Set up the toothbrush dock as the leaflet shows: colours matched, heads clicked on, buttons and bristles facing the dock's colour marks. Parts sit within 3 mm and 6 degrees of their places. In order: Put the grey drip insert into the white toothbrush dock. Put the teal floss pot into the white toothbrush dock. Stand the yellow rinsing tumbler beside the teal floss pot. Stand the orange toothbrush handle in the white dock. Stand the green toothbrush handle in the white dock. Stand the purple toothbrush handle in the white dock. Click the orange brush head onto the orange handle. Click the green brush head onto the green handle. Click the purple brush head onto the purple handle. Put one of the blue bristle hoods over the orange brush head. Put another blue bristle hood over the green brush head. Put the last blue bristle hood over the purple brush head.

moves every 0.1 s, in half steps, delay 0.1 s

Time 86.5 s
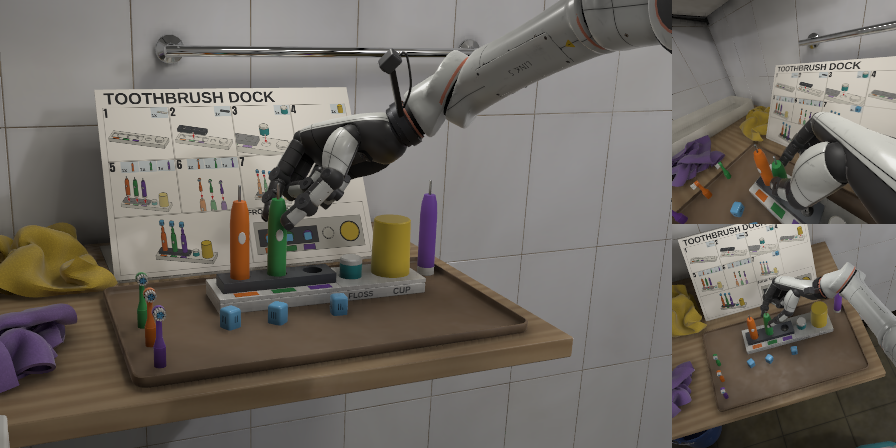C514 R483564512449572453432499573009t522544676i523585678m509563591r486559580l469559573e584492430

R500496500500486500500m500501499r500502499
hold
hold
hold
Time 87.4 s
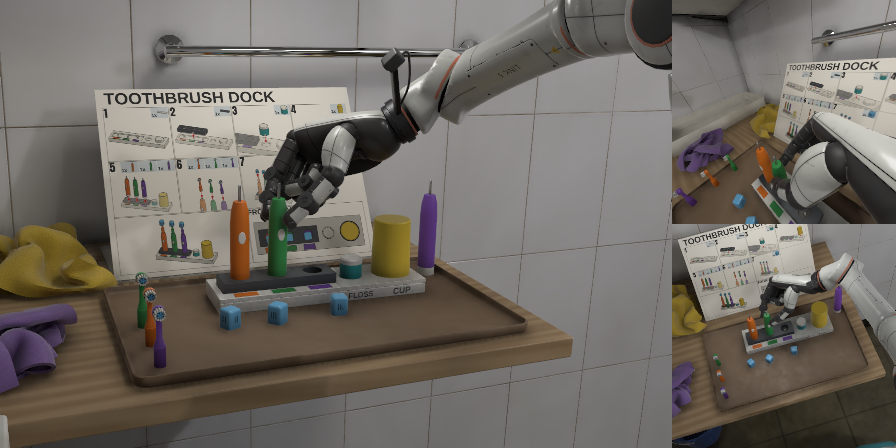C514 R483564512454572448425499566011t521543676i522586678m509564589r486561579l469560572e582494435

Rt500498500i500502500
Rt500498500i500502500
Rt500494500i499508500m500500503r500499502l500499502
Rt500493500i499509500m500498506r500498506l500498505
Rt500496500m499498511r500498505l501496506
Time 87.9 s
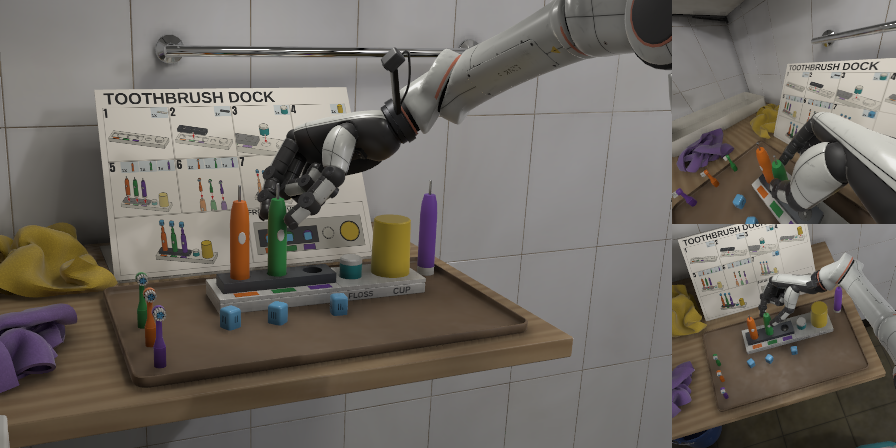C514 R483564512454572448425499566018t521539676i522592678m509564591r486560580l469559573e582494435

Rm499499506r500498509l501498507
Rr500500506l500500505
Rm500500503r500500505l500500504
Rm500500503r500500503
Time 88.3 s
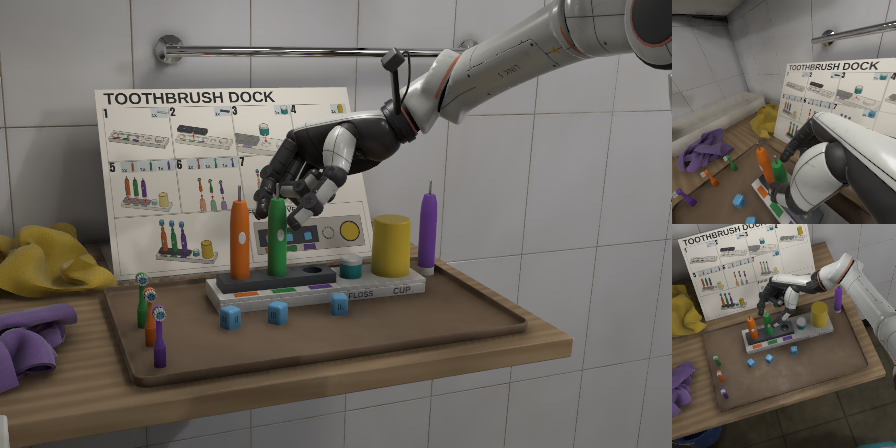C514 R483564512454572448425499566023t521536676i522597678m509563598r486558590l469557581e582494435

Rm500500503l501500502
R504496501500498500500m500500503r500499502l501500502
R518486512m500500503r500499502
R535476526501498498500m500500503l501499501
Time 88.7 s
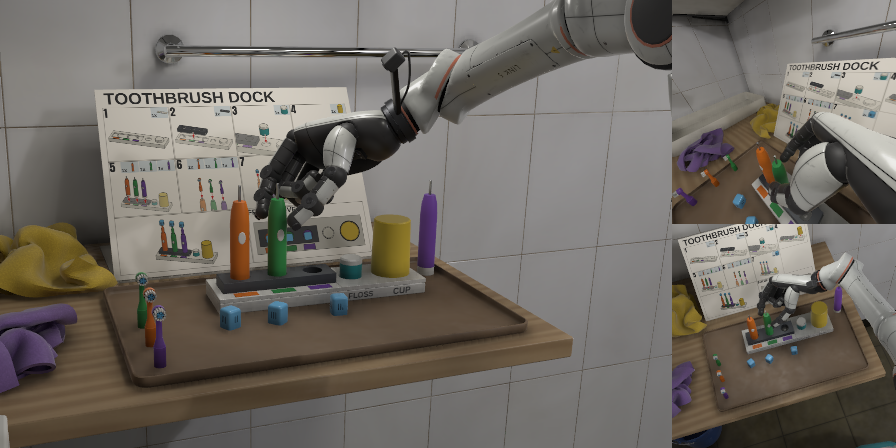C514 R483564512454572448424500565023t521536676i522597678m509562601r486558592l469556583e582495435

R559472537504496498500m500500503
R577476544504492498500
R584480547503490495500
R585484545504490493500
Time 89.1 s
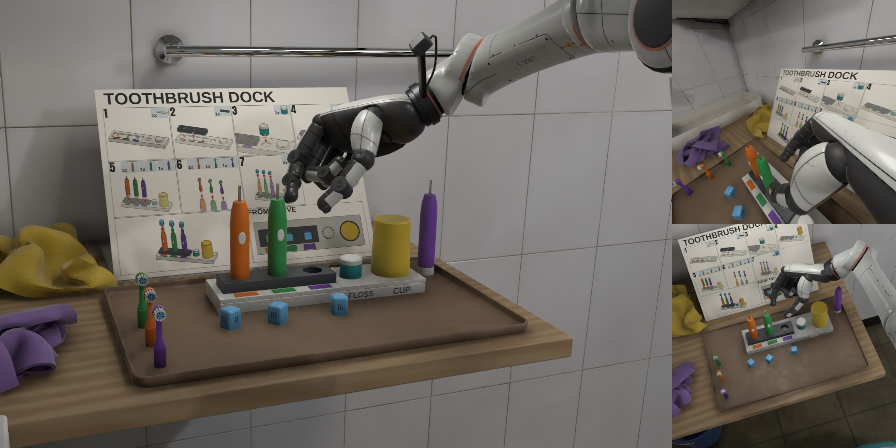C514 R495559520457574448422499563022t521536676i522597678m509562605r486557594l470555584e584496439

R587482546506488494500
R589484547506488494500
R589484547504488493500
R585484545504488493500
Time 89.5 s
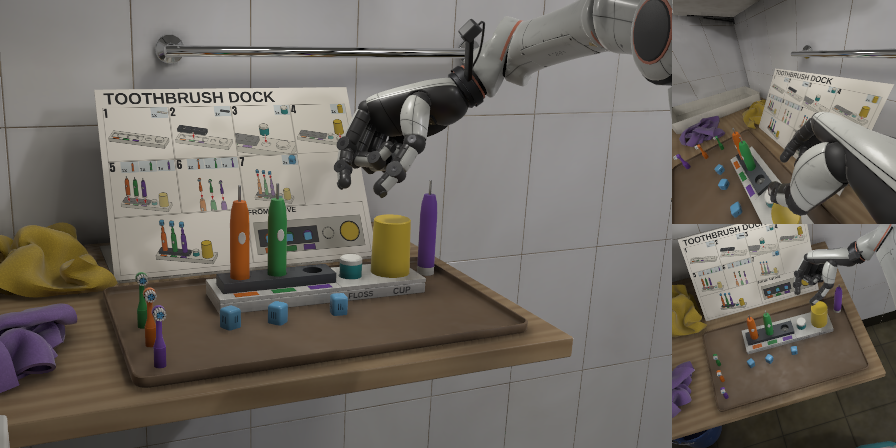C514 R514556531464578448418499557022t521536676i522597678m509562605r486557594l470555584e587499447

R582490543505490496500
R576496541505490496500
R565508536502492497500
R546520528
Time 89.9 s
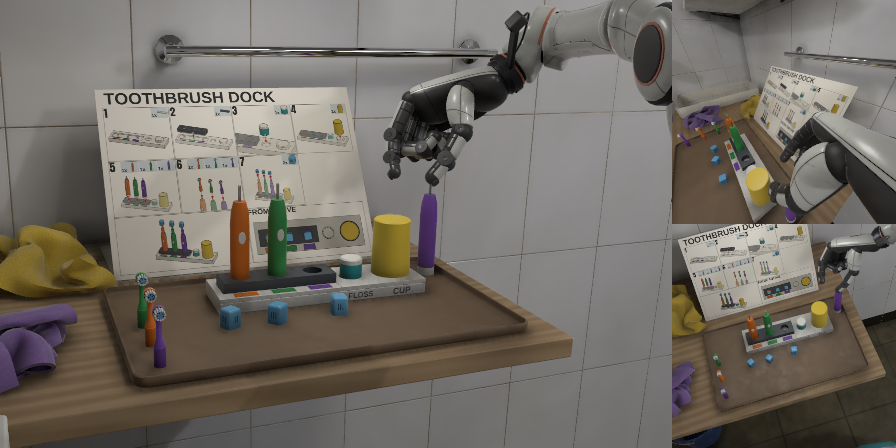C514 R532554541470581449414500551022t521536676i522597678m509562605r486557594l470555584e592506457

R526526515501496498500
R510524507501498498500
R500514500
hold
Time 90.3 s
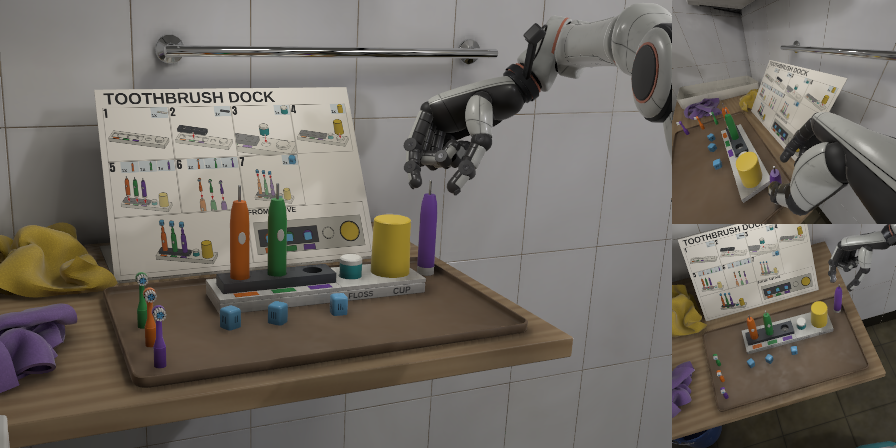C514 R539559546472581449413500549022t521536676i522597678m509562605r486557594l470555584e593510462

hold
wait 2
R501498498
hold
R499510494
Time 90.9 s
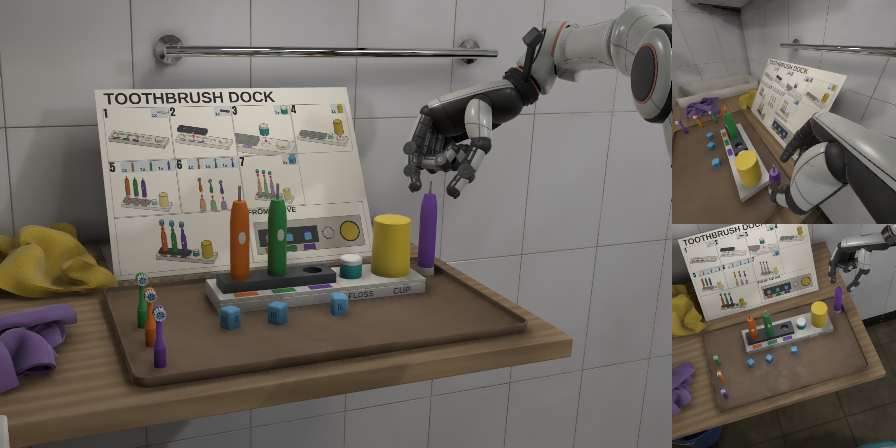C514 R539560546472581449413501549022t521536676i522597678m509562605r486557594l470555584e593510463

R493530488
R493538486
R494532487
R497518491
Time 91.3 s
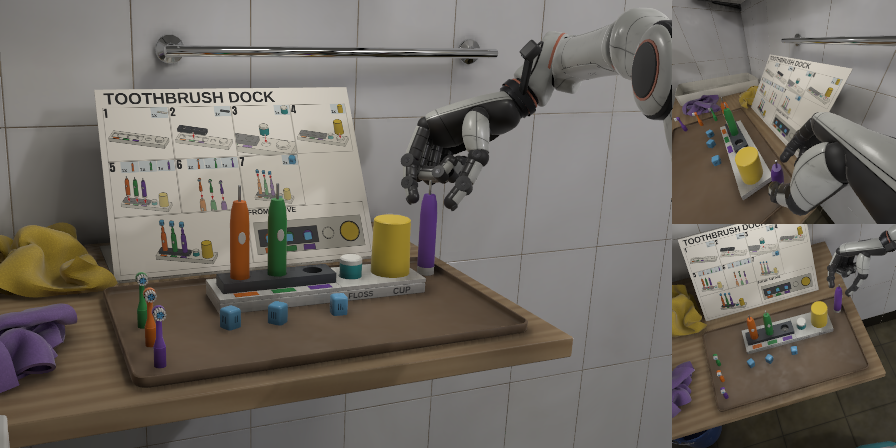C514 R538565544472581449413501549022t521536676i522597678m509562605r486557594l470555584e593509461

R499506494
hold
hold
Rt500503500i499496500
Rt500504500i499494500
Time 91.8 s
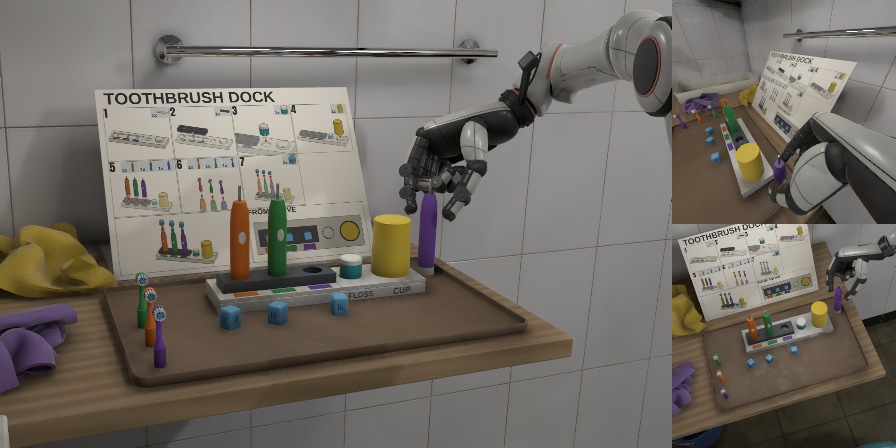C514 R537568543472581449413501549022t521536676i522597678m509562605r486557594l470555584e593508460

Rt500504500i500494500
Rt500504500i501493499
Rt500504500i501493499
Ri500494500
